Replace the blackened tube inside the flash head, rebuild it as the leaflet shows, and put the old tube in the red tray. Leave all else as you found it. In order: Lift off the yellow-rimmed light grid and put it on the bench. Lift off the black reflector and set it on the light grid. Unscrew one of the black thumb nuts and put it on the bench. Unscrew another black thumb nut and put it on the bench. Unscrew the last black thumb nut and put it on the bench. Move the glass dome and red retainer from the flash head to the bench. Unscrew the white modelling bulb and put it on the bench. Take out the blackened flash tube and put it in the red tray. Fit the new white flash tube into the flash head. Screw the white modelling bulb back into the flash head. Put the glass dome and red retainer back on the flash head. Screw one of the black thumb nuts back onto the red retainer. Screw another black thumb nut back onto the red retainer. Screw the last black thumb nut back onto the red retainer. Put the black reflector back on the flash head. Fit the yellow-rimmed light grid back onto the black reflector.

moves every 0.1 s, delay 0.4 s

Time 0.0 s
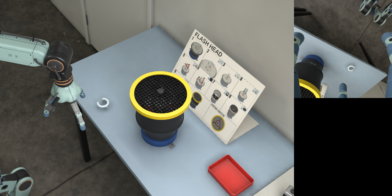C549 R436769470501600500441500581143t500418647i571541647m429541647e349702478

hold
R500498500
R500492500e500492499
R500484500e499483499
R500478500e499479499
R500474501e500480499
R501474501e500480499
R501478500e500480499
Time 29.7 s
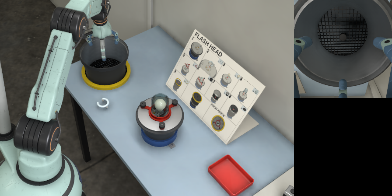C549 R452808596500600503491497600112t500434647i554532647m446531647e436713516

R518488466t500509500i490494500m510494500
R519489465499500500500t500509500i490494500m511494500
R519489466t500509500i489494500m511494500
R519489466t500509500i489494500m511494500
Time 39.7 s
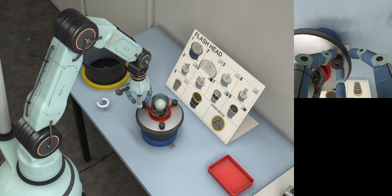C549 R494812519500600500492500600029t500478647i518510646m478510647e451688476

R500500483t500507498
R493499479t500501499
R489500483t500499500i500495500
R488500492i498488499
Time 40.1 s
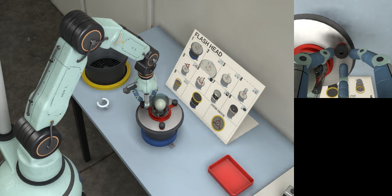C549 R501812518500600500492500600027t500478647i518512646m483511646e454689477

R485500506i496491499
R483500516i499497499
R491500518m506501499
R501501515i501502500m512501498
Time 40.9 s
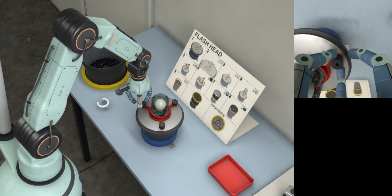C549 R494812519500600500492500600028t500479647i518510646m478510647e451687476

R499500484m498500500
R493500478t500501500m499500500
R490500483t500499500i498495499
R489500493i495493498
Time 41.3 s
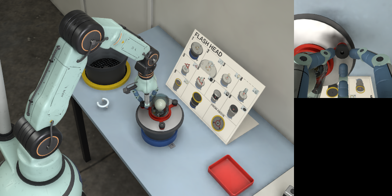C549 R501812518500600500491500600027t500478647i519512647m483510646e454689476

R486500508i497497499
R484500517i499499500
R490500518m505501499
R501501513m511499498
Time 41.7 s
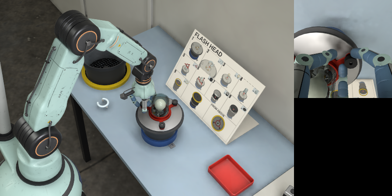C549 R497812512500600501492499600028t500479647i519511647m481510647e451687473

R515501509m508499498
R524500506m503500500
R520500500t500505499m500501500
R509500492t500507498
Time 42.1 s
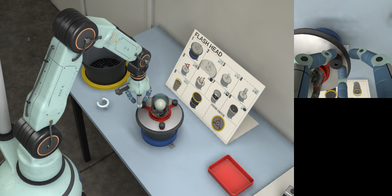C549 R493812519500600500492500600028t500478647i518510647m480510647e451687476

R499500483t500505498
R493500479t500501500i500499500m499500500
R491500483i499495499
R490500493t500499501i496492498
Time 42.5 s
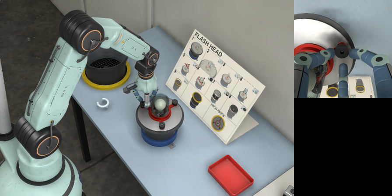C549 R501812518500600500491500600027t500478647i518512647m482511647e454689476

R494500506t500499500
R500500515i499499500
R502500512
Ri500501500m502500500
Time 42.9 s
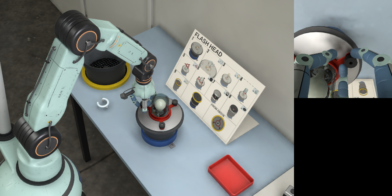C549 R497812512500600501492499600028t500479647i519511647m481511647e451687473

R500500500
Rt500505500i495498500m504498500
Rm505497500
Rt500505500i495497500m505497500
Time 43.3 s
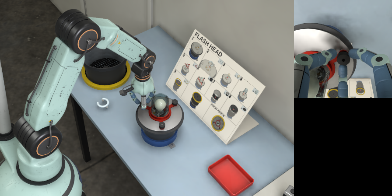C549 R497812516500600500492500600028t500478647i518510647m481511647e452688475

Rt500501500i498499499m502499499
Rt500507496i490494494m510494494
Rt500514492i481489488m519489488
Rt500519490i476486484m524486484
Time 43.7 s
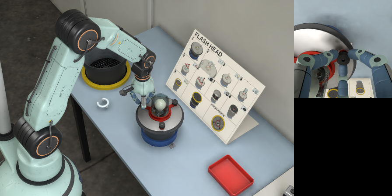C549 R497812516500600500492500600021t500482647i516509648m483510648e452688475

hold
Ri477488485
hold
hold
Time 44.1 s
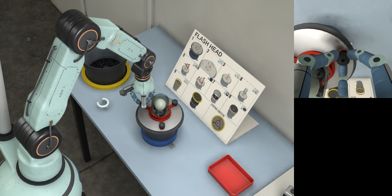C549 R497812516500600500492500600018t500484646i515507646m485509646e452688475

R500499500500496500500
R500499500500492500500
R500498500500491500500
R500496500500492500500i477489486
R500491500500495500500
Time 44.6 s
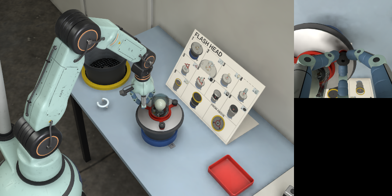C549 R497812516500600500489500599018t500484646i514507646m485509646e452688475

R500484500
R500474500
R500465500
R500461501
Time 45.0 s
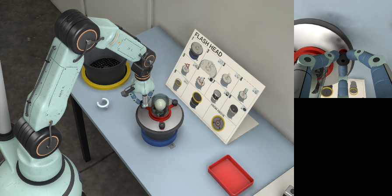C549 R497809516500600500478500598018t500484646i514507646m485509646e451687474

R500464501
R499473502i476490485m524486484
R495487504
R487501511499501500500
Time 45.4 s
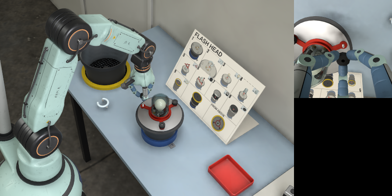C549 R497796516500600500478500598018t500484646i514508646m485509646e445682469

R478512517500503500500
R471521523500504500500
R468527525500504500500
R470531523500504501500
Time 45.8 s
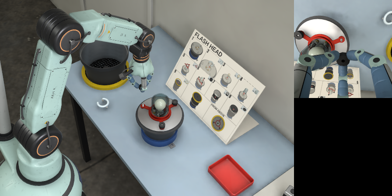C549 R494789519500600500479500598018t500484646i514508646m484509646e441681467

R476534519501504501500
R482541514501504500500
R487547509501504500500
R492551505501503500500
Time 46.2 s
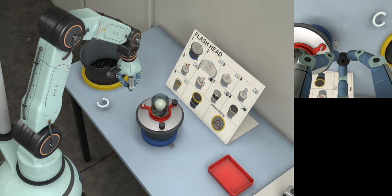C549 R481800529500600499485501599018t500484646i514508646m484509646e442683474

R496550503501502500500
R498549501
R500544500
R500535500
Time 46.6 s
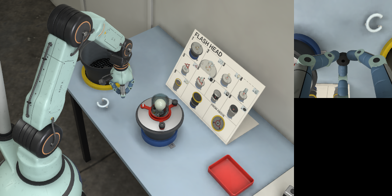C549 R475820533500600500490500600018t500484646i514508646m484509646e447691486

R500524500
R499517499
R500512499
R500508500500500500500
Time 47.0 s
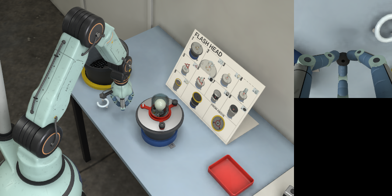C549 R475839534500600500491500600018t500484646i514508646m484509646e454701496

R500506500
hold
hold
hold
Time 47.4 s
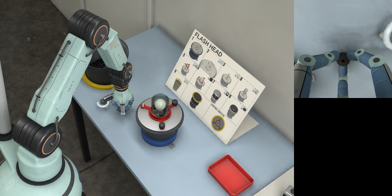C549 R475845534500600500491500600018t500484646i514508646m484509646e456705499

Rt500509496i488495494m513493493
Rt500501500i499500500m501500500
R500499500t500498500i502501500m498501500
Rt500496500i503502500m497502500
Rt500491500i508504500m494504500
Rt500491500i508505500m493504500
Ri506503500m496503500
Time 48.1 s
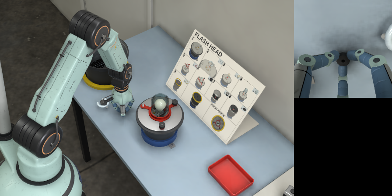C549 R475845534500600500491500600020t500483646i515509646m483510647e456705499

Rm498501500
R500494500
R500484500t500500501
R500470500
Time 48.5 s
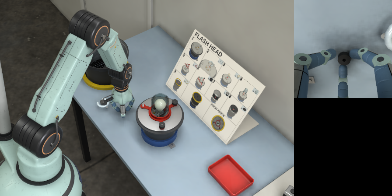C549 R475845534500600500491500600036t500474646i522513646m477513647e456705499

R500457500
R501449500t500502499i498499499m503498499
R504446500t500509497i490494496m511493496
R508447498t500504499i496498499m505497499
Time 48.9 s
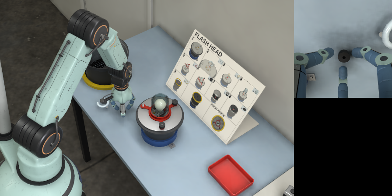C549 R475840534500600500491500600039t500473646i523514646m476514647e454700496

R513448497t500510497i489494496m511494495
R520451495t500500501i500500501m501500500
R528454493499501500500t500497501i504502502m495503502
R534461491t500494502
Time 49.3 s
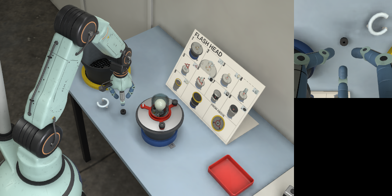C549 R476818533500600501491499600028t500478645i519511644m482510645e446689483

R540468490
R546475489i502501501m498501501
R549482488
R551488486
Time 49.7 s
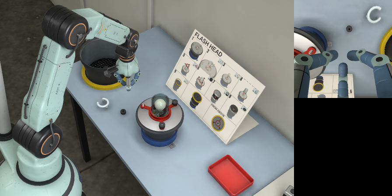C549 R486797531500600500492500600026t500479646i518510645m483510645e443684474

R552493486
R549498487
R545503488
R533509491
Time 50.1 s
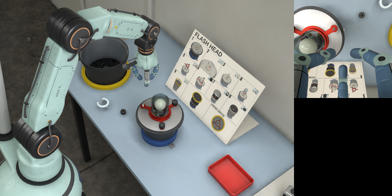C549 R506787525500600500492500600032t500476646i521512646m479512647e450686473

R518515495
R507523498
R502533500
R500535500
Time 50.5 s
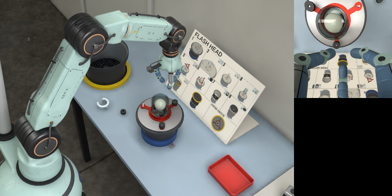C549 R526786520500600500492500600032t500476646i521512646m479512647e461693475

R500529500
R499517500
R499507500
hold
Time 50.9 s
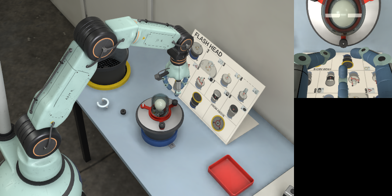C549 R529798519500600500492500600032t500476646i521512646m479512647e465697477

hold
R501509501
R501518501
R501521501
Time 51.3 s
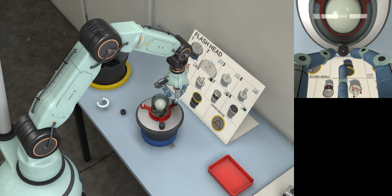C549 R529804519500600500492500600032t500476646i521512646m479512647e467698478

R501517499
R504510491500499500500t500505499i494496498m507496498
R506503484t500502500i498499500m502499500
R500500489t500506498i491495497m508495497
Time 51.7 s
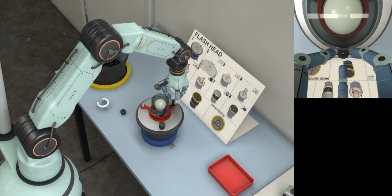C549 R530809519500600500492500600032t500476646i521512646m479512647e469701480

R491500499t500511495i481488490m514492492
R486500510500500500500t500515493i477486487m519489488
R485500516t500496502i502501501m499504501
R490499517t500490505i508507505
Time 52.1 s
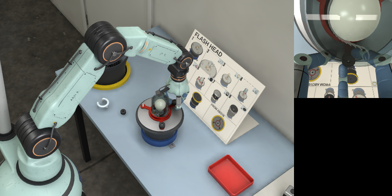C549 R531813516500600500491500600029t500479646i522513647m483510646e470701478

R498499516t500489505i512511507m505517503
R510500513t500494502i506505503m509514501
R521500507i501501500m505505500
R521501500t500505499i499499499m501499500
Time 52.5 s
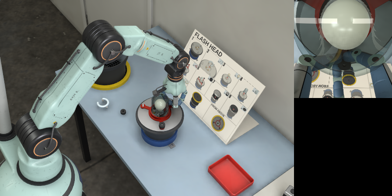C549 R527813519500600500492500600020t500485644i511504642m474498645e468700480

R512502492t500508498
R501500482t500506499m500497500
R493498477t500502500
R488499484t500501500i499495499
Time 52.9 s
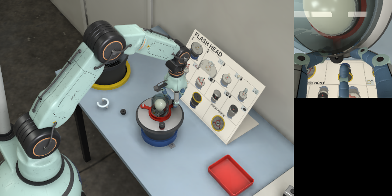C549 R532813523500600500491500600034t500472648i519512647m482514647e472705482

R486500495i497487498
R486500508i495490498
R485500516i499496499m501500499
R491500518i500499500m505502499
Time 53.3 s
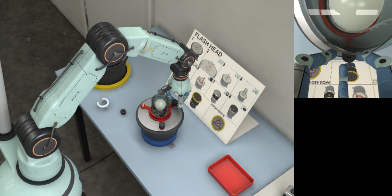C549 R531813516500600500491500600033t500479647i522521648m482511647e470701478

R500501515i501502501m509500498
R514500510m509501498
R523500506i500501500m503501499
R522501500t500506498m500501500
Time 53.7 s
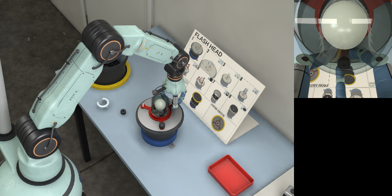C549 R526813520500600500491500600031t500479647i518509646m473509648e468700480

R512501492t500509497
R500499482t500506497
R493499476t500501499
R489500484t500499500i499495499
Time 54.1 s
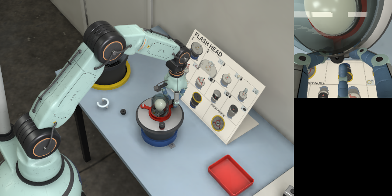C549 R532813523500600500491500600030t500473648i518510647m483511646e472705482

R487500495t500498501i497488498
R485500508i495490498
R485500516i499495499
R491500518i501499500m505502499
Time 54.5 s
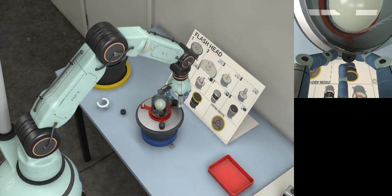C549 R531813516500600500491500600032t500480645i521521648m482511646e470701478

R500501514m510503498
R514500510m509501498
R523500506m503500500
R522501500t500507498m500500501
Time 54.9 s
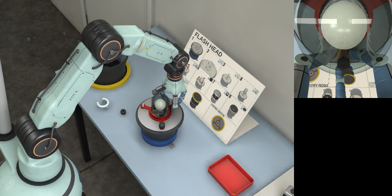C549 R526812520500600500491500600031t500479646i518509646m473509648e468700480

R512501492t500509497
R500499482t500507498m499500500
R493499477t500501500
R489500483t500499501i499495500
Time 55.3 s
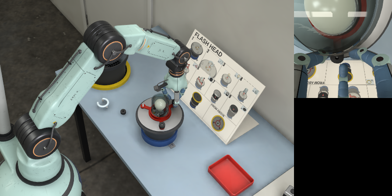C549 R532812523500600500491500600030t500473648i519510646m483511646e472705482

R487500495i497487498
R486500508i495490498
R485500516t500499500i499496499
R491500517i501500500m505502499
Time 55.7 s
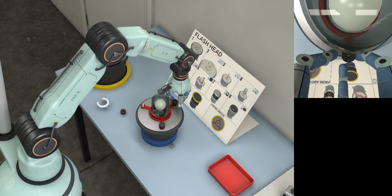C549 R531813516500600500491500600031t500481646i522521648m482511647e470701478

R500501514i501502500m508501498
R513500510m509501498
R522500507m503500499
R519501506t500506498m501501500
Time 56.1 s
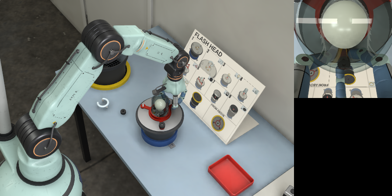C549 R526812520500600500491500600030t500479647i518509646m474509648e468700480

Rt500509497
R501500502t500509497
hold
R500500500t500509497m499500500
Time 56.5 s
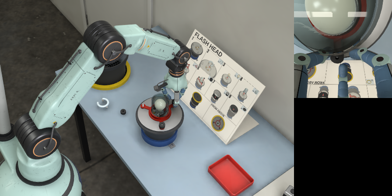C549 R532812523500600500491500600031t500472648i519511646m483511646e471705482

R502500496
R503499490t500508497
R499499481
R493499477t500499500i500499500
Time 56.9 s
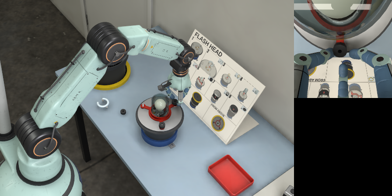C549 R533813523500600500491500600029t500476647i519511646m482511646e472705482

R488500484t500496502i499495499
R487500495t500495502i496489498
R486500508i495490498
R485500516i499495500
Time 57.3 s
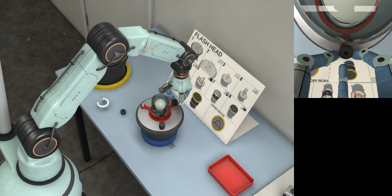C549 R533812518500600500491500600028t500484644i519521647m482511646e471702479

R491500518i501499501m505501500
R500501514i501501500m509500499
R513501509m509500499
R523500506m503501500
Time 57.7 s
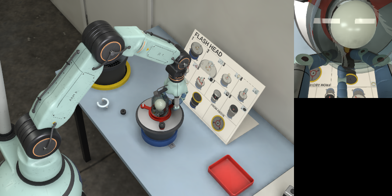C549 R528812518500600500491500600030t500479646i517510646m474508647e468700479

R522501500m500501500
R512502492t500509498
R500500482
R493498477t500501500i500499500
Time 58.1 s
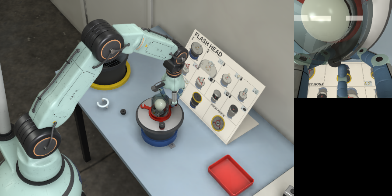C549 R529812522500600499491501600030t500472648i518510646m483510647e470703482

R489500483t500499500i499495500
R487500495t500498500i498487498
R485500508i495490498
R485500516i499496499
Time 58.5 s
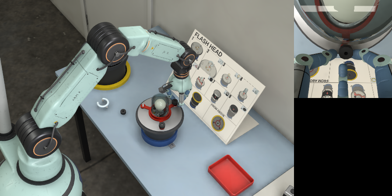C549 R533812518500600500491500600030t500480646i518521647m482510647e471702479

R491500518i500499500m505502499
R500501514i501502500
R514500510m509501497
R523500506m503501499
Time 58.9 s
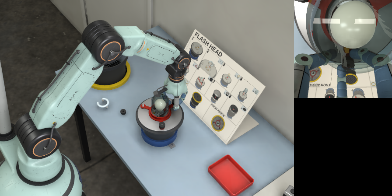C549 R528812518501600500491500600030t500479646i518510646m474507648e468699479

R522501500t500507498m501501500
R511501492t500509498m499500501
R500499482
R493499476t500501500
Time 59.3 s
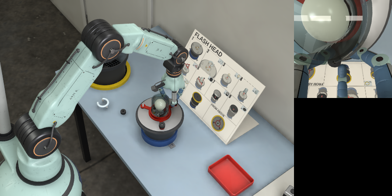C549 R529812522500600499491501600032t500471648i519511646m482510646e470703482

R489500484t500498500i498494499
R488500496i494491498
R485500509i496494499
R485500517i499498500
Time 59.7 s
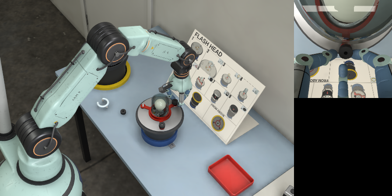C549 R533812518500600500491500600031t500481646i521520648m481511647e471702479

R491500517
R501501513i501501500m509500497
R515500509i501501500m505499498
R523501506t500501500m501500500
